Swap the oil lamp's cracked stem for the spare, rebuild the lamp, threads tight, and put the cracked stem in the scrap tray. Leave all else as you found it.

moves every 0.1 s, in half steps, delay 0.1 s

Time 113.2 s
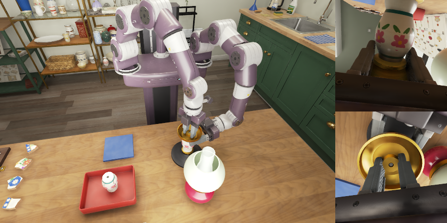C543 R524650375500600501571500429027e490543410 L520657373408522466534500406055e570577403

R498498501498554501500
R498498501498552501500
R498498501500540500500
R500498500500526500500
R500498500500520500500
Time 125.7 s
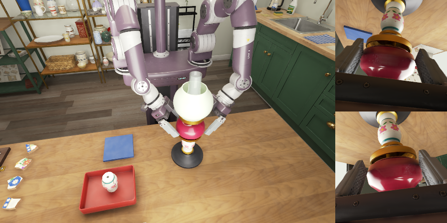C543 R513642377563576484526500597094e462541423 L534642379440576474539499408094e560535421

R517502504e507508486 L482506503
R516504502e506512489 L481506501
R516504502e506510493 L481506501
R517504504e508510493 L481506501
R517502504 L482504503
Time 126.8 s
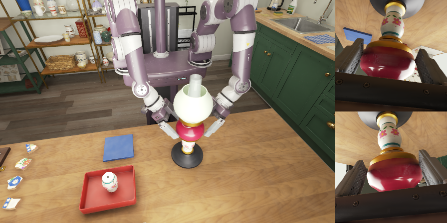C543 R513645377564575483526500597094e463542420 L534645379440575474539499408094e560538420

R497498503 L500500504
R491496506 L506498509
R481494508 L515496509
R468490511 L528488515
R455484512 L542482518
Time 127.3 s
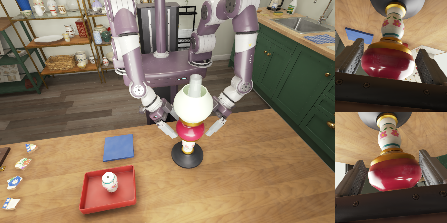C543 R510645378565574484524500597094e461542420 L536645380438575475538500407094e562539420

R441476515 L555474523
R434468518 L563468526
R426462519 L566462529
R426460519 L568460530
R434464518 L561464527
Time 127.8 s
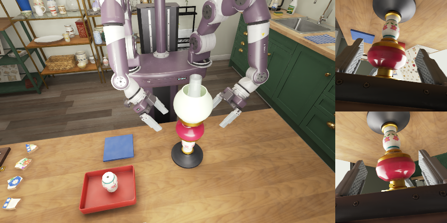C543 R494637382565574484524500597094e453536426 L551638386438574474538500407094e570534427

R448472515 L548470522
R469484508 L527482513
hold
hold
hold
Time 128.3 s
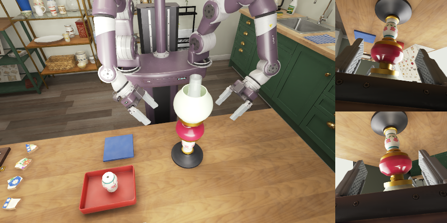C543 R485632384565574484524500597094e449531430 L560633390438574475538500407094e574531433

hold
hold
hold
hold
hold
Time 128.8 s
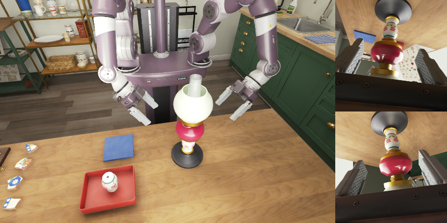C543 R485632384565574484524500597094e449531430 L560633390438574475538500407094e574531433

hold
hold
hold
hold
hold
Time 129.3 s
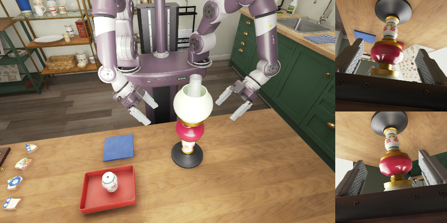C543 R485632384565574484524500597094e449531430 L560633390438574475538500407094e574531433

done
